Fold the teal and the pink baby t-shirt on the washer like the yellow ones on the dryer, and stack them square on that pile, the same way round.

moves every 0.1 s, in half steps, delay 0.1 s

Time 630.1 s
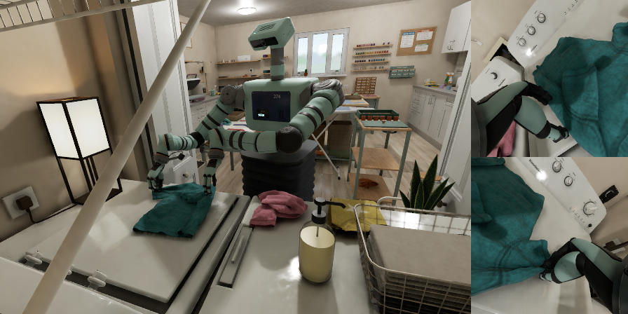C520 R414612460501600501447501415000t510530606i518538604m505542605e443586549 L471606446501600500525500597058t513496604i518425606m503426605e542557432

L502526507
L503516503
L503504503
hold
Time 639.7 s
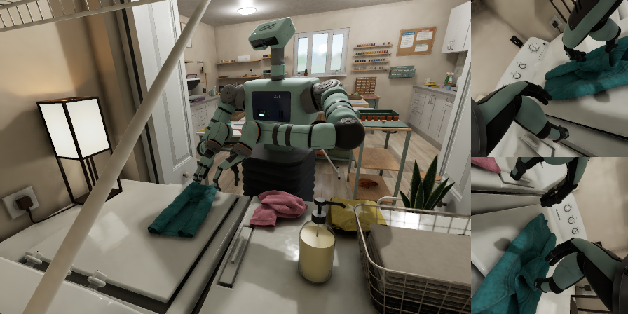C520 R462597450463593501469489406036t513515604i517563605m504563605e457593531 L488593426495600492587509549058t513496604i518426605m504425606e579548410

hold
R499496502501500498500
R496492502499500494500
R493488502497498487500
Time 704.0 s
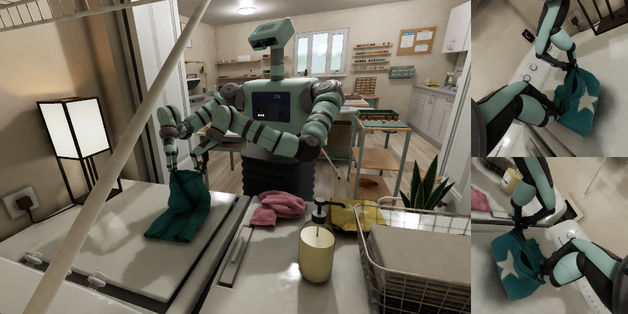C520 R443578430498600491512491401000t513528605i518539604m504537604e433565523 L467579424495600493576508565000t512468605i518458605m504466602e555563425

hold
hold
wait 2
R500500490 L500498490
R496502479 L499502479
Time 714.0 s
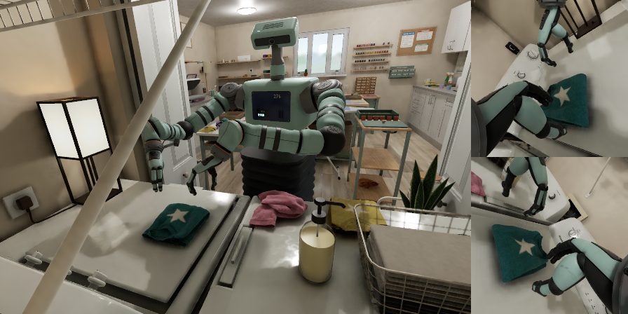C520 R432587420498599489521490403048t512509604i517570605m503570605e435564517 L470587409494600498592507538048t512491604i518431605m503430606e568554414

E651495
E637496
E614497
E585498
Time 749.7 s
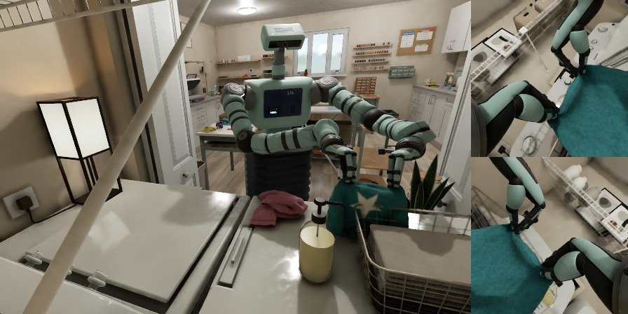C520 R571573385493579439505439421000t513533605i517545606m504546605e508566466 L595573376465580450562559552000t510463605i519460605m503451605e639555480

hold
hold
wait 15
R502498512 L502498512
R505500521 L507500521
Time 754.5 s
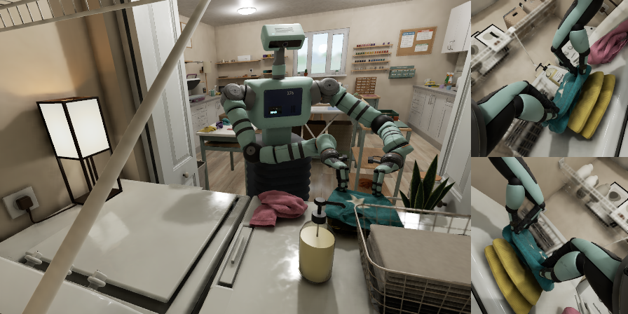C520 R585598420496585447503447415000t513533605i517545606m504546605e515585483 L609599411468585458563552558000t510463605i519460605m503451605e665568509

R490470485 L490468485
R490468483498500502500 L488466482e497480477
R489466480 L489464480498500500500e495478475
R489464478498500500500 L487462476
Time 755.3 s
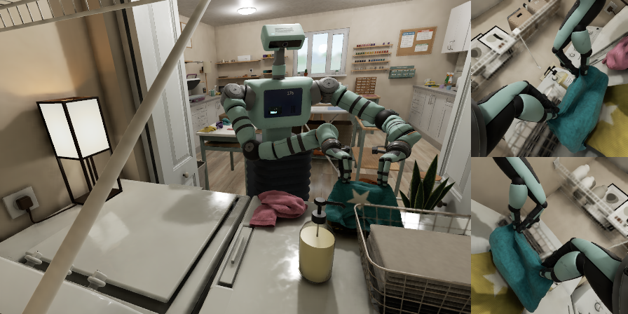C520 R582585410495584447503447415000t513533605i517545606m504546605e514579477 L605584401468585457563553557000t510463605i519460605m503451605e662560499

R483458461e494466471 L482454457
R483456463500500498500e495468475 L482452465502498498500
R482454467502500498500 L483450478
R483450478504496499500 L483446488504494499500
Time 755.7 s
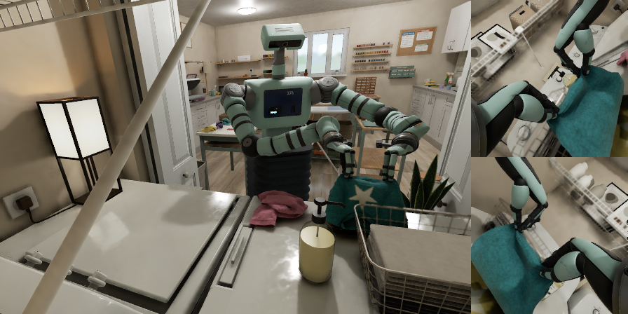C520 R579577401495585447503447415000t513533605i517545606m504546605e513573471 L602575391468585458563552558000t510463605i519460605m503451605e657554490

R482448485504492499500 L482442496504490499500
R477446489504490499500 L478442501504490499500
R475448491504490499500e473470474 L475448503506490497500
R474456495504490497500e466466471 L473462504506488499500
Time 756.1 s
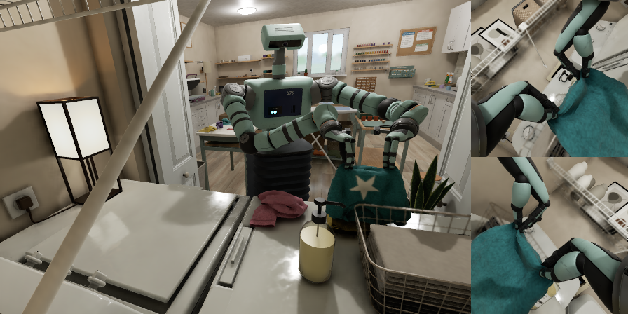C520 R575566397499587450507450414000t513533605i517545606m504546605e510568468 L598564389472587459560549563000t510463605i519460605m503451605e656545487

R474466499506490497500e466476479 L473474506506484499500
R474474501506486499500 L472482510504482499500
R473482504504482501500 L472486512504482501500
R471486506504480501500 L472488516504480501500
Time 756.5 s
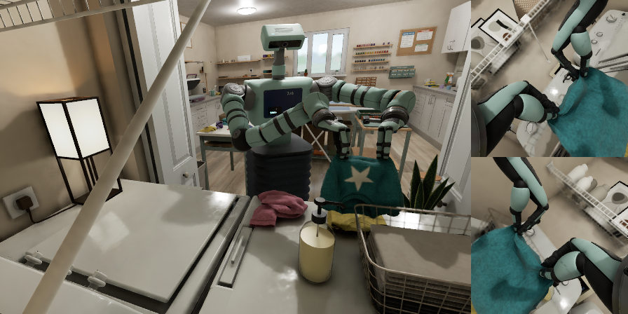C520 R570559396504589454514454413000t513533605i517545606m504546605e503563463 L593558390477589460553546571000t510463605i519460605m503451605e656538485

R471488506504478501500 L469488518504480501500
R471488506502478500500 L469488518504480501500
R471488506504480499500 L469488518504480501500
R471490506504480499500 L469490520502482500500
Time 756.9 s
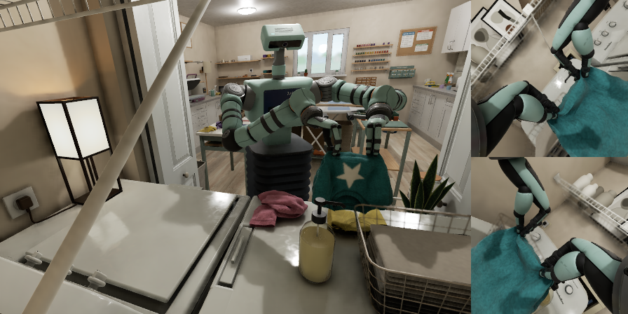C520 R564557397511590457528456415000t513533605i517545606m504546605e493563463 L587556393483590460542544580000t510463605i519460605m503451605e654537483

R469492506504480501500 L469492522502482500500
R471492506504482501500 L471492522504482501500
R471492506504482501500 L471492524504482501500
R471492506502482500500 L472494525502484500500
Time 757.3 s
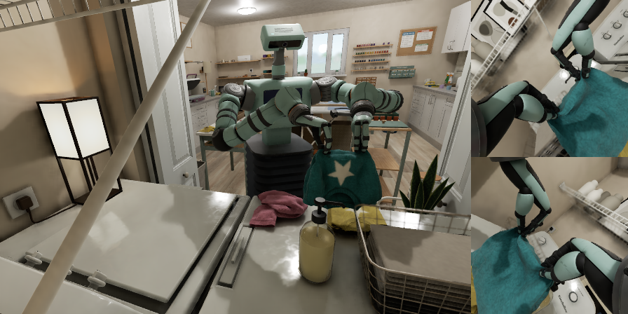C520 R558555398517591462540458419000t513533605i517545606m504546605e484562463 L581555397488591460530542586000t510463605i519460605m503451605e650538481

R471494506502484500500 L472494525502484500500
R473494506504486501500 L472494525502486498500
R475494507504486501500 L474496525502486498500e479494489
R477496507502486498500 L476496525502486500500
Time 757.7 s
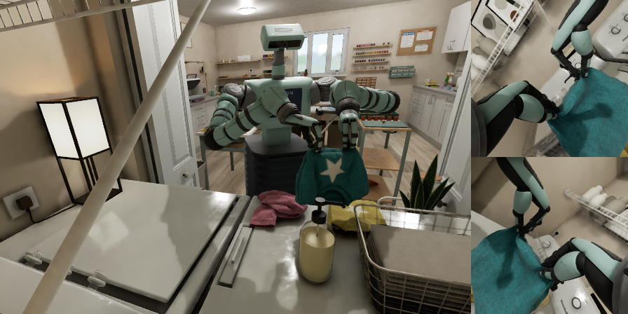C520 R552555399521592466550460423000t513533605i517545606m504546605e476561464 L575554402493591460519540589000t510463605i519460605m503451605e646538478

R477496507502486498500 L477496523502488500500
R479496507502488500500 L479496523502490500500
R479496507502490500500 L481496522502490500500
R481496506502490500500 L483498520502490500500
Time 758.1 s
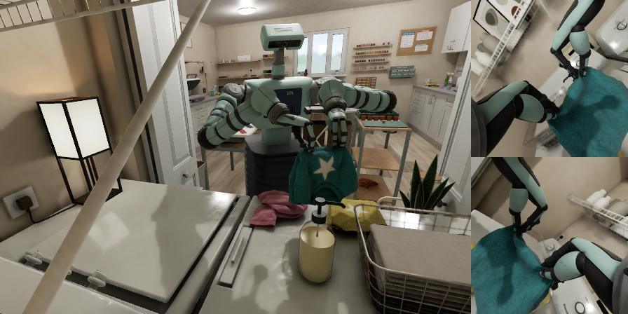C520 R547554400525592470558461428000t513533605i517545606m504546605e470560466 L570554407496592461511539591000t510463605i519460605m503451605e641537476

R485496506502492500500 L485498518502492500500
R491496505 L492496513
R498496502500498500500
R502496502
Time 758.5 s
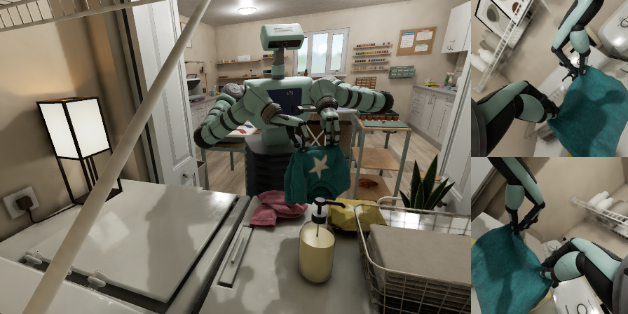C520 R544554400527592473561462431000t513533605i517545606m504546605e467560467 L567554410499592462505538592000t510463605i519460605m503451605e638537475

hold
hold
hold
R502496502 L502498502
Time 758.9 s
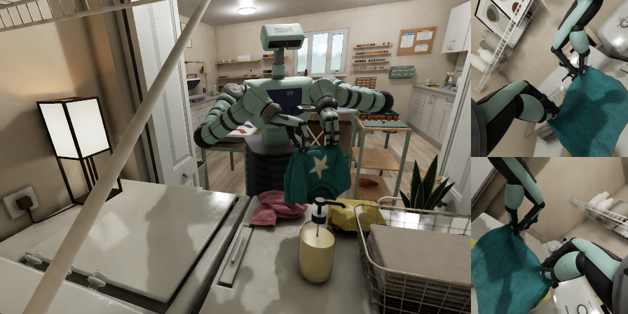C520 R544554400527592473562462431000t513533605i517545606m504546605e467560467 L567554410498592462506538592000t510463605i519460605m503451605e638537475

R504498503 L504498503
L504498503
hold
hold
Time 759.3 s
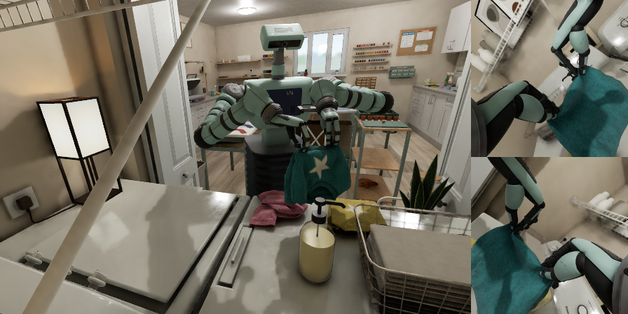C520 R544554400527592473562462431000t513533605i517545606m504546605e467560467 L567554410499592462506538592000t510463605i519460605m503451605e638537475

hold
hold
hold
hold
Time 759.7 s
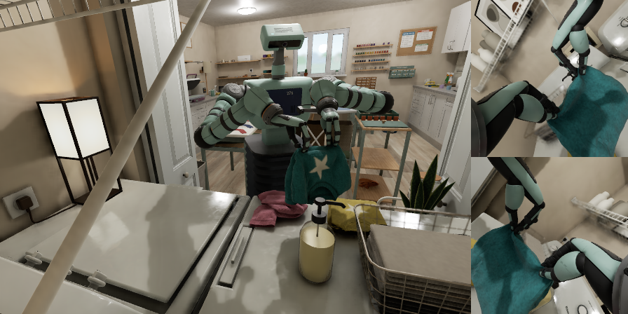C520 R544554400527592473562462431000t513533605i517545606m504546605e467560467 L567554410499592462506538592000t510463605i519460605m503451605e638537475

hold
hold
B500500498
B502500492
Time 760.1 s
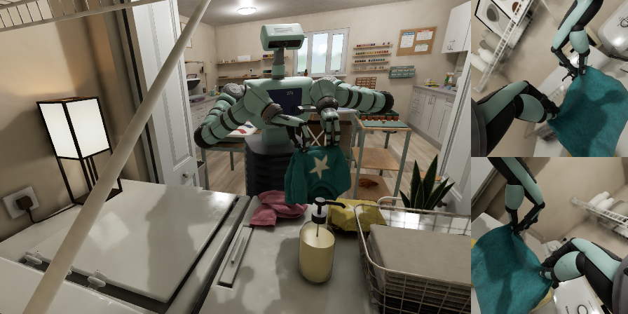C520 R544554400527592473562462431000t513533605i517545606m504546605e467560467 L567554410498592462506538592000t510463605i519460605m503451605e638537475

B505501481
B508501468
B510501457
R500498500 B512501448
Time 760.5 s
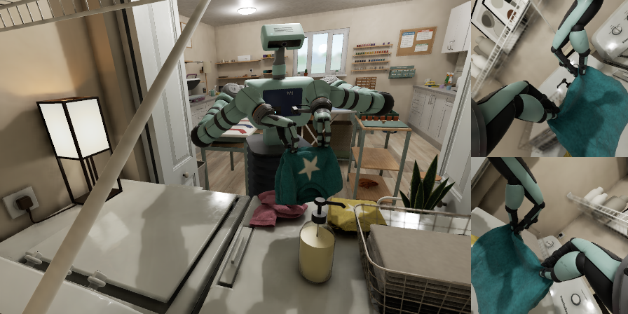C520 R534554399525592471557462427000t513533605i517545606m504546605e464560470 L558554407496592462512538592000t510463605i519460605m503451605e634537468

B514501440
B516501433
B517502428
B518502425
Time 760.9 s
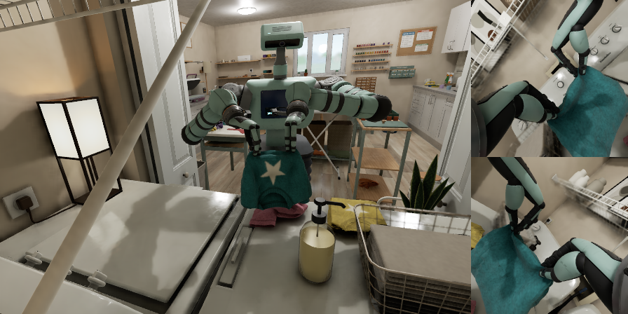C520 R507554399519592467542462418000t513533605i517545606m504546605e452560481 L532554402489592464529538588000t510463604i519460605m503451605e620537449

B518501423
B518501424
B517501427
B516501431
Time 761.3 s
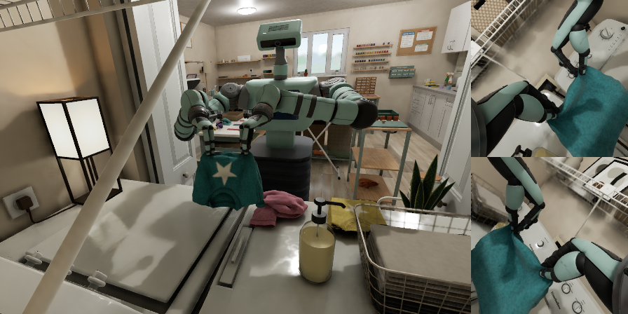C520 R476554405511592463522462410000t513533605i517545606m504546605e441560498 L500555402481593467549538579000t510463604i519461605m503451605e597537428

B515501437
B513501444
B511501453
B509501464
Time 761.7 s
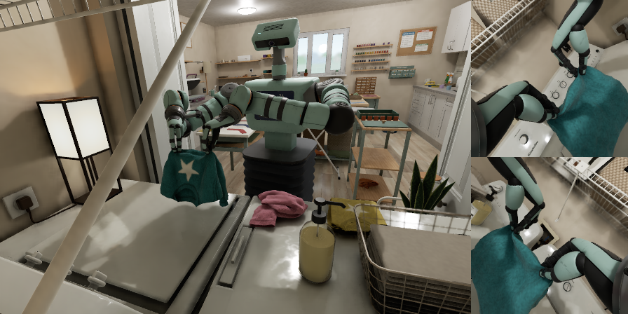C520 R451554416504592462505462408000t513533605i517545606m504546605e434560514 L475555408475593472563538568000t510463604i519461605m503451605e573537415

B506501475
B503501487
hold
hold
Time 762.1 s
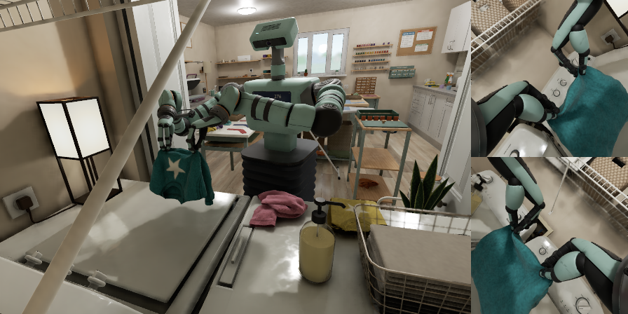C520 R443554420501592462499462408000t513533605i517545606m504546605e432560521 L467555411473593473567538564000t510463604i518461604m503451605e563537411

hold
hold
hold
hold
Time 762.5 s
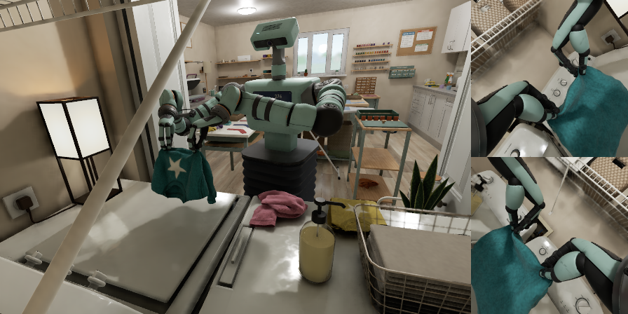C520 R444554420501592462499462408000t513533605i517545606m504546605e432560521 L467554411473592473567538564000t510463604i518461604m503451605e563537411

hold
hold
hold
hold
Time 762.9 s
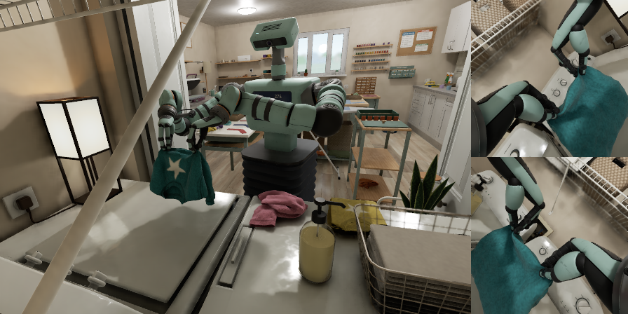C520 R444554420501592462499462408000t513533605i517545606m504546605e432560521 L467554411473592473567538564000t510463604i518461604m503451605e563537411

hold
hold
hold
hold
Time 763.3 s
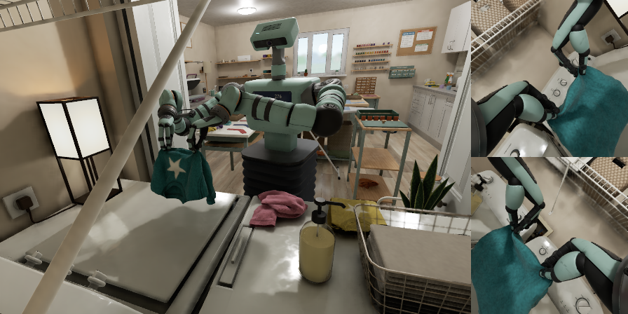C520 R444554420501592462499462408000t513533605i517545606m504546605e432560521 L467554411473592473567538564000t510463604i518461604m503451605e563537411

hold
hold
hold
hold
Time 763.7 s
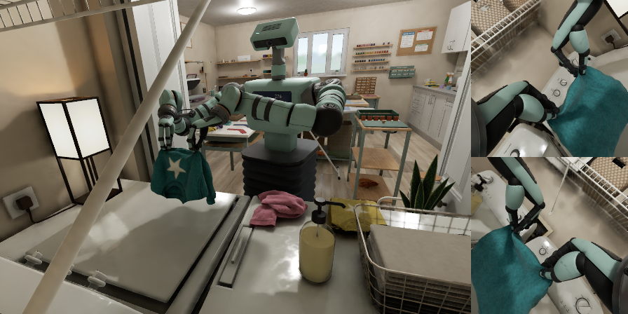C520 R444554420501592462499462408000t513533605i517545606m504546605e432560521 L467554411473592473567538564000t510463604i518461604m503451605e563537411

hold
hold
hold
hold
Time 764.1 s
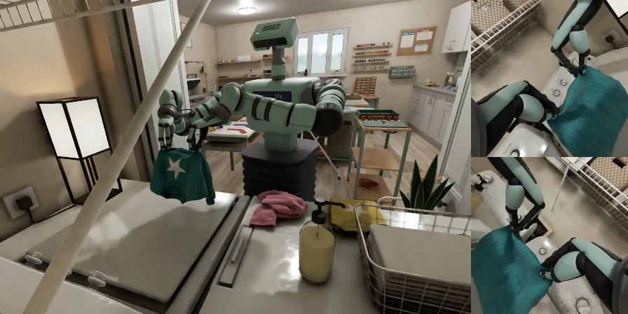C520 R444554420501592462499462408000t513533605i517545606m504546605e432560521 L467554411473592473567538564000t510463604i518461604m503451605e563537411

R506498515498500501500 L506498515498500501500
R509500530 L509500530
R510500539497500502500 L512500541496500501500
R508500543496498501500 L511500544
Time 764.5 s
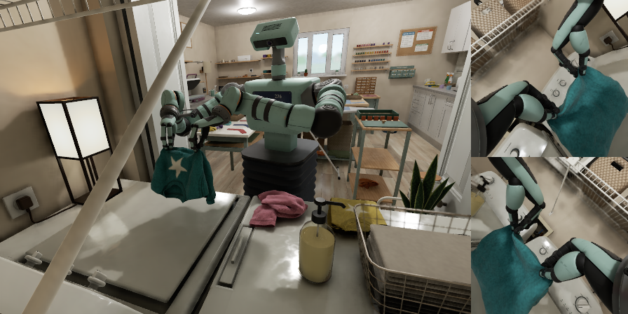C520 R445555424501592461499461408000t513533605i517545606m504546605e432561524 L468555415473592472566539564000t510463604i518461604m503451605e563538412

R509504545496498501500 L511504546496498501500
R511508546497500502500 L511506546496498501500
R511508546497500502500 L512508545496500501500
R512510545496498501500 L512510548494500502500
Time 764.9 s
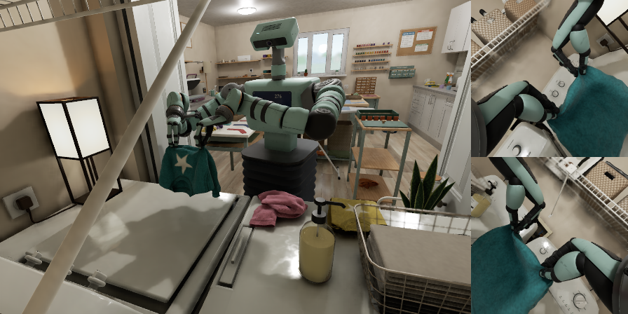C520 R446556434499591458500458409000t513533605i517545606m504546605e430564533 L470556425472591469566542563000t510463604i518461605m503451605e560541413

R513514542494498502500 L512512545
R510514542495498503500 L511516544494500502500e484514512
R509516540495498503500 L512518541494498502500
R508518536494500502500 L509518537494498502500
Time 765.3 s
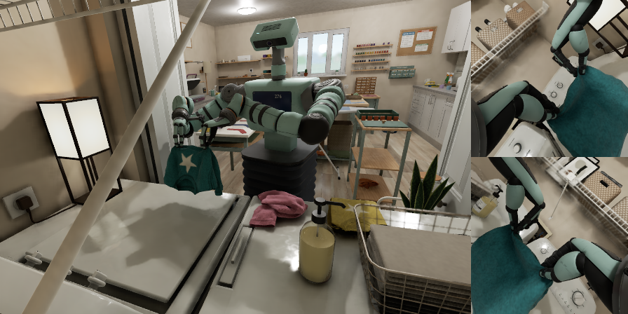C520 R448560443498589454502454411000t513533605i517545606m504546605e431568543 L472560435471589465565546561000t510463604i518461605m503451605e557544416

R506522530494500502500e519530538 L506520530494500502500
R504524524494498502500e521530534 L507522524494500502500
R504524517493498505500 L505524518494498502500
R504524509495500503500 L504526512494498502500
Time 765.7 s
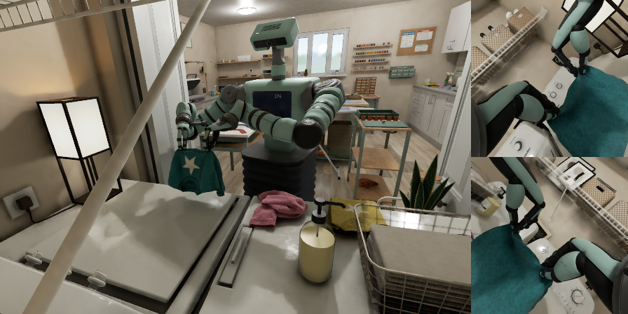C520 R449565449498586449504449414000t513533605i517545606m504546605e434574552 L473565441470587460563549560000t510463604i518461605m503451605e554549419

R502528503 L502528503
R500532497 L500532497
R498534494 L500534493e507500495
R498534490502498499500 L498534490503500500500
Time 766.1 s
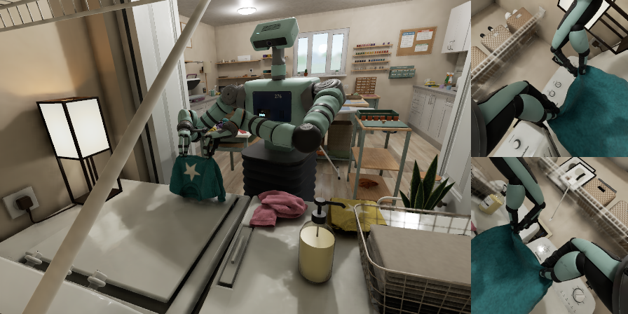C520 R449572449497585448504448415000t513533605i517545606m504546605e438579556 L472572441470586458563551559000t509463604i518461605m503451605e553553421

R496528483506498498500 L496528483506500498500
R493522476509498499500 L494522477508498497500
R490516465509498499500 L491516467509498499500
R487514458508498497500 L489514456509498499500
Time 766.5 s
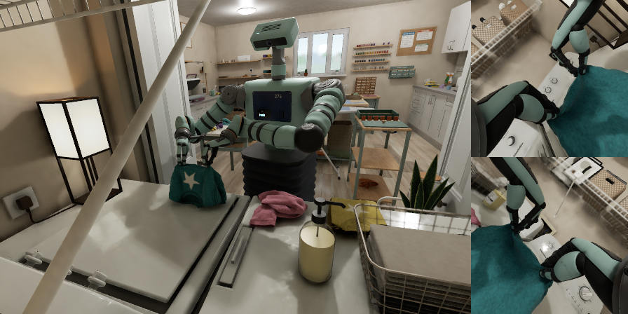C520 R447579445499588452505452412000t513533605i517545606m504546605e439580554 L470579437471588462563547562000t510463604i518461605m503451605e555553420

R485512452508498497500 L488512452508498497500e510476486
R486508449506498498500 L487510450508498497500
R487506450506500498500 L487506450506500498500
R485504452506500498500 L488504452506500498500
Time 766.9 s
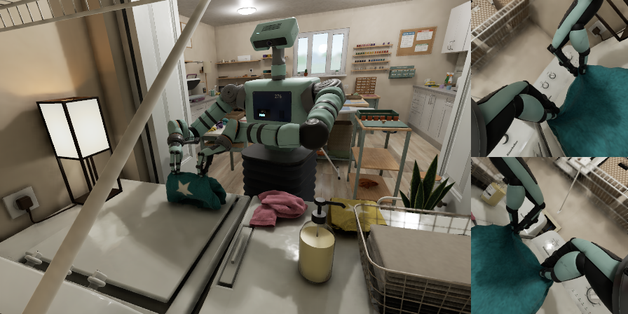C520 R443582434501590457505457410000t513533605i517545606m504546605e437577544 L467583426474591467563542566000t510463604i518461605m503451605e557549417

R488502455504498499500e503490449 L489502456506498498500
R491500463504498499500 L491500463504498499500
R495498479 L495498479
L501496494
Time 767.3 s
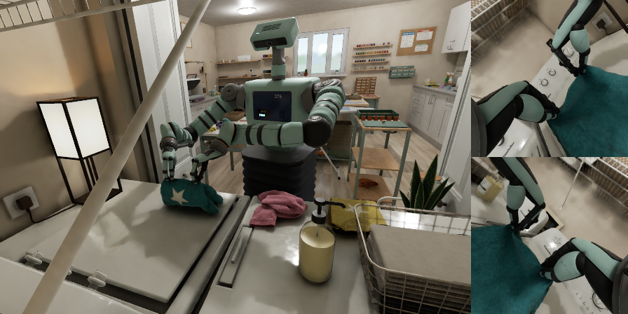C520 R440584425503592461506461408000t513533605i517545606m504546605e437575534 L464584417475592470562539568000t510463604i518461605m503451605e558547416

R503496500
hold
hold
L503498500
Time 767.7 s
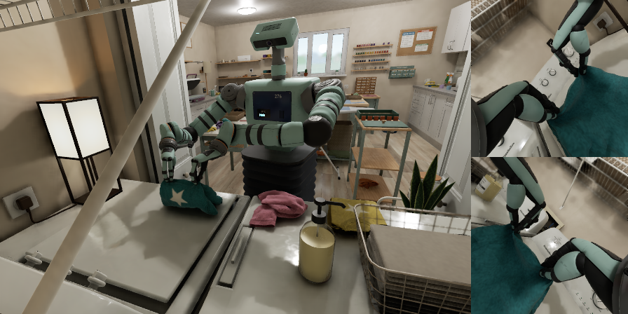C520 R440584424503592461506460408000t513533605i517545606m504546605e437575532 L464583417475592470563539568000t510463604i518461605m503451605e558546415

R502496499 L502498499
R500496493 L500498493
R497498485 L498498484501500502500
R496500476 L496500476e500490497
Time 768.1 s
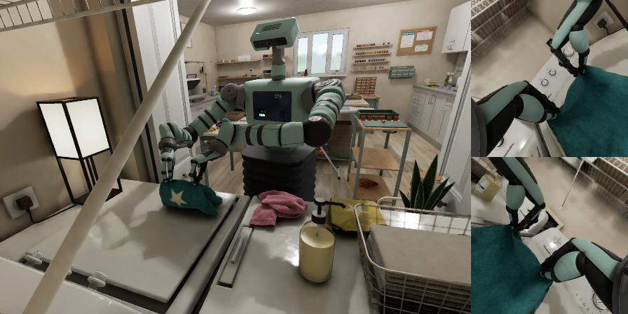C520 R440584423503592461506460408000t513533605i517545606m504546605e437574532 L464584416475592470563539568000t510463604i518461605m503451605e558546415

R494500470503500500500 L495502472502500499500
R491502467 L493504469502498499500
R490506465 L491506467503498500500
R489508464 L492508464
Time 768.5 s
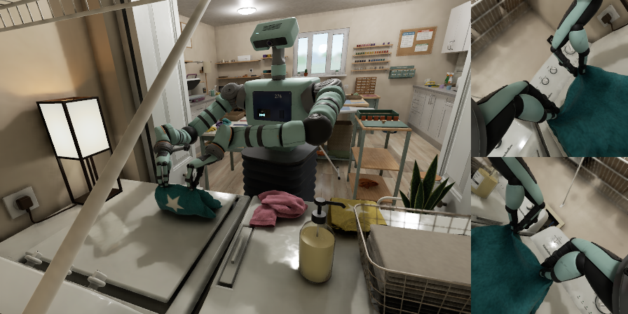C520 R437585416503592462506462408000t513533605i517545606m504546605e438572526 L461585409475593471562538569000t510463604i518461605m503451605e558545415

R491506463500500500500 L492508461503500500500
R491510463503500500500 L492510461
R491512460 L491512463
R492514461 L491516463e489498505
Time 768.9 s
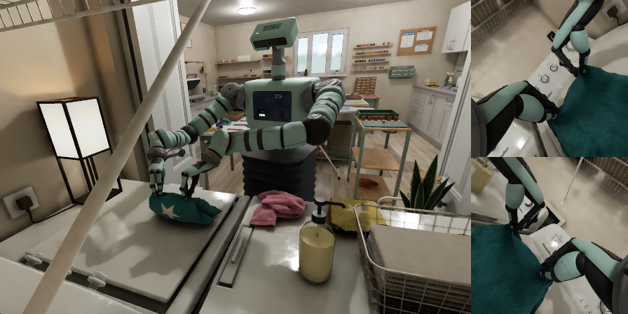C520 R435588407504593463506463407000t513533605i517545606m504546605e440570517 L459588401475593473562537570000t510463604i518461605m503451605e558545415

R490516465498500501500 L492518464
R491518467 L491518467498498501500
R493520469498500501500 L494520470
R493518473 L495520472498500501500
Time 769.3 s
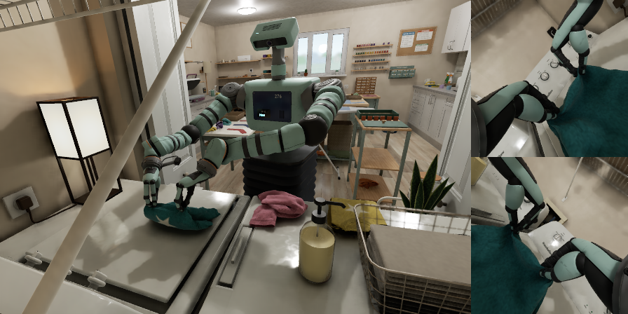C520 R432593399504593463506463407000t513533605i517545606m504546605e444567509 L456593392476593472561537570000t510463604i518461605m503451605e556545417

R494518477498500501500 L496518476
R496516481 L498514480498500501500
R498510484498502501500 L500512486
R500504493 L500506493
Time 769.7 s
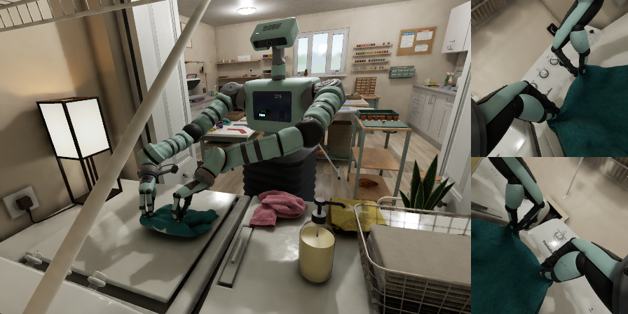C520 R431597394504592462507462408000t513533605i517545606m504546605e448564501 L455597387475593472561538570000t510463604i518461605m503451605e554547419

hold
hold
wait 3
R502496503
R502496506
